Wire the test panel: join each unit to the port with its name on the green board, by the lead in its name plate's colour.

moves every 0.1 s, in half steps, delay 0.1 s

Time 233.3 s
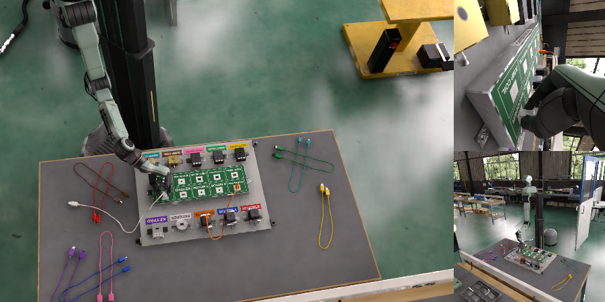C561 R470974457521566428598490520000t517544648i521574651m509554576r486552567e392929566

hold
R494510499t503518494i503478493
R494502499t500499500i500499500
R494502499i500500499
Rt500499500i500499499
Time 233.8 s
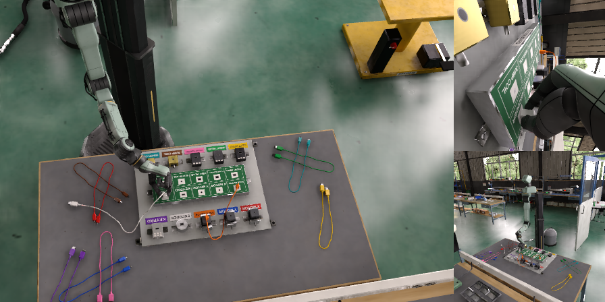C561 R470974457521566428598490520001t517544648i520576651m509554576r486552567e392929566

Rt500499500i500498499
Rt500498500i500498500
Rt500494500i500501499m500500501r500500501
Rt501490501i500503499m500500502r500498505
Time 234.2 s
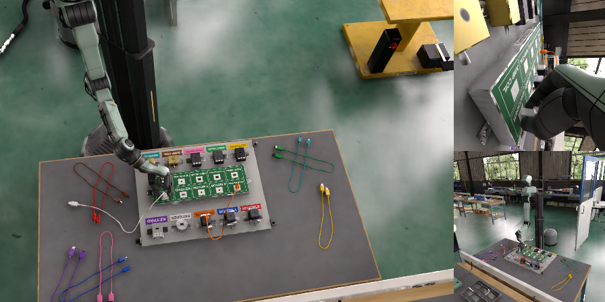C561 R469974457521567428598491519004t517543648i520579651m509554575r486552567e392929566

Rt502494501i500500499m500499509r500499506
Rt502497501i500499499m499500507r500499506
Rt501496500i500501499m499501505r500499506
Rt501492500i499505499m499501504r500498505
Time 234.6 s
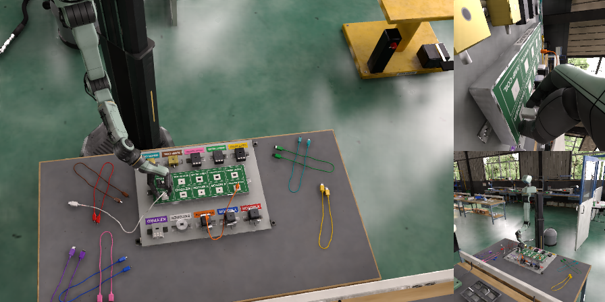C561 R469974457520567428598491519013t518535649i520581650m508553583r486551573e392929566

Rt501491500i499506500m500500503r500498504
Rt501492500i499503500m500500503
R500500500t502494500m500500502
Ri500499500m500500502r500500501
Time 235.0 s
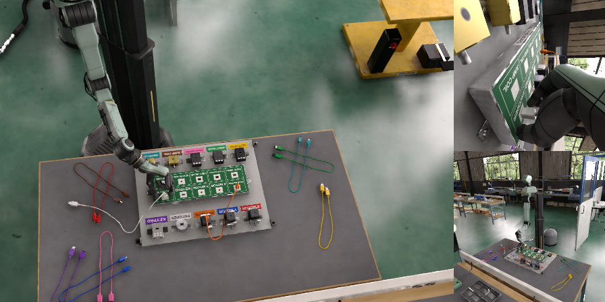C561 R469974457520567428598491519024t518527648i519587650m508554586r486548579e392929566

Rt502498500
Rm500499502
Rt502500500i500499500
Rt502500501
R499498504t502501501
R498492512
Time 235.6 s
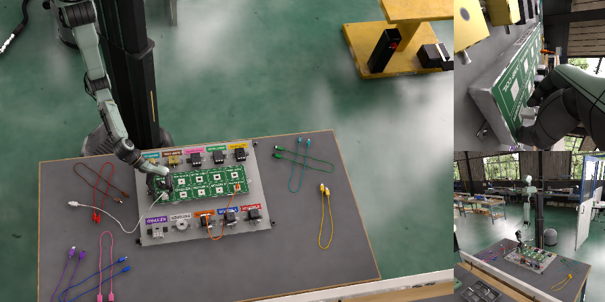C561 R469974457520567428598491519025t519525649i520586650m508552589r486548580e392929566

R497482523t502502500
R495472533t500502500
R495454533500500502500t499502500
R496434527499500504500
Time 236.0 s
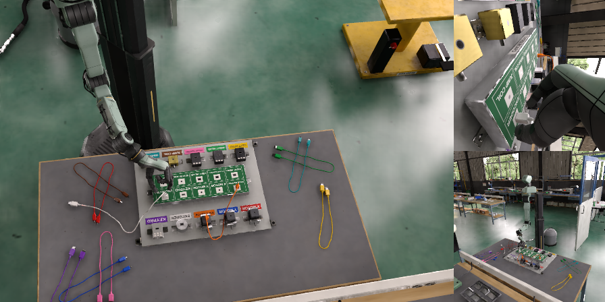C561 R468969463520567428598491519023t521527649i520586650m508552589r486548580e390929571

R498416514497500507500t499500500
R501408506500500510500
R502418500500500510500
R502440498499500508500
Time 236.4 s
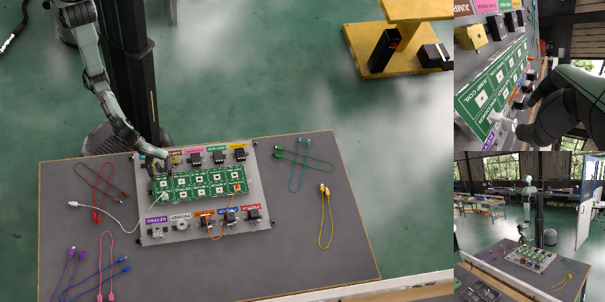C561 R467950466516567427598497520023t520527649i520586650m508552589r486548580e389929572

R502466498
hold
R500498500
hold
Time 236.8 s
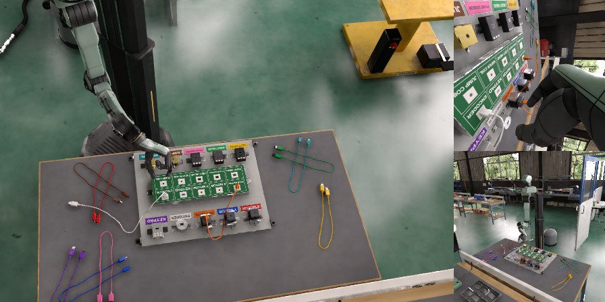C561 R467944465514567427598500520023t520527649i520586650m508552589r486548580e391929569

hold
B498500500
B493500500
B486500502
B479500505
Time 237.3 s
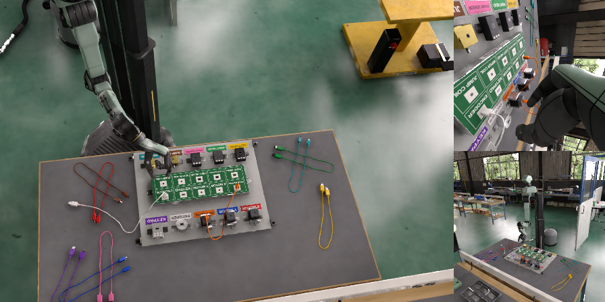C561 R467944466514567427598500518023t520527649i520586650m508552589r486548580e391929570

B472499509
B466499513
B461499512
B455498511
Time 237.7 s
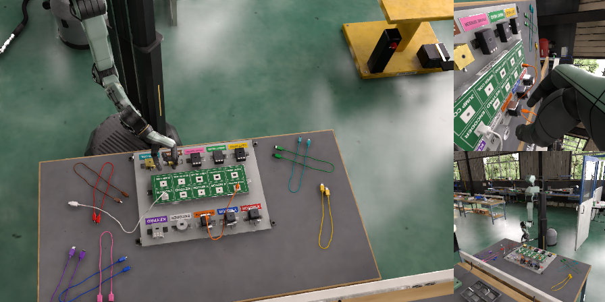C561 R474944476513567427598500518023t520527649i520586650m508552589r486548580e398929580

B450498511
B446498508
B443497506
B441497506
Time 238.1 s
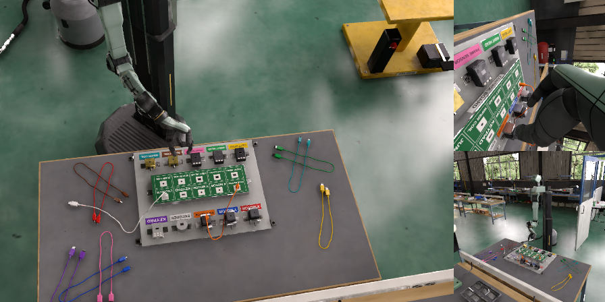C561 R489944495514567427598500519023t520527649i520586650m508552589r486548580e412929597

B439497502
B437498500
B437498498
B438498498
